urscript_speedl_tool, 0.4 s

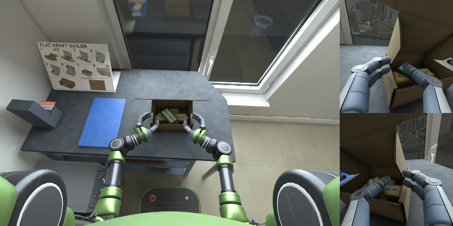R 112 764 412, -29 11 95, 96 8 28, 25, tips 0 -22 145, 12 21 147, -12 21 146. L -96 767 419, 36 11 92, 93 -7 -36, 24, tips 0 21 145, 12 -20 146, -12 -20 146. Base. Head 0 60. Camera 1699, 0 87 50, 100 0 0

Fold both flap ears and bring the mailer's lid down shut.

speedl(in_tool([0.017, -0.043, -0.130, 0.18, -0.02, -0.18]), a=5) # right
rq_move(178) # right
set_thumb([0.000, -0.016, -0.001]) # right
set_index([0.000, 0.015, -0.001]) # right
set_middle([0.000, 0.015, 0.001]) # right
speedl(in_tool([0.026, 0.024, -0.129, -0.14, -0.05, 0.15]), a=5) # left
rq_move(177) # left
set_thumb([0.000, 0.018, 0.000]) # left
set_index([0.000, -0.018, 0.001]) # left
set_middle([0.000, -0.017, 0.001]) # left
set_base([0.000, 0.000, 0.000])
set_head([0.00, 0.00])
